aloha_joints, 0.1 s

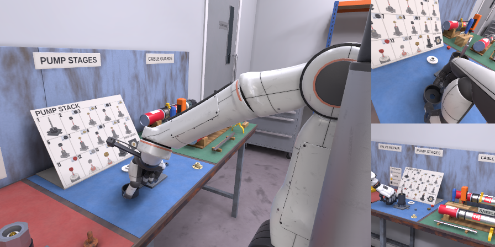R joints -16 -12 136 -57 31 95, 553 94 826, 25 29 -93, 76 -65 0, 33, tips 22 29 165, 22 104 166, 9 62 100, -14 57 89, -30 57 80. Torso joints 307. Camera -103 382 1281, 75 -60 -30, -62 -79 3
[-0.281, -0.216, 2.367, -0.989, 0.537, 1.653, 0.24, 0.022, 0.029, 0.165, 0.022, 0.104, 0.166, 0.009, 0.062, 0.100, -0.014, 0.057, 0.089, -0.030, 0.057, 0.080, 0.307]

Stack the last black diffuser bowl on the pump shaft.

[-0.283, -0.241, 2.336, -0.926, 0.582, 1.558, 0.13, 0.022, 0.039, 0.163, 0.023, 0.095, 0.164, 0.009, 0.062, 0.096, -0.014, 0.058, 0.085, -0.029, 0.057, 0.078, 0.307]
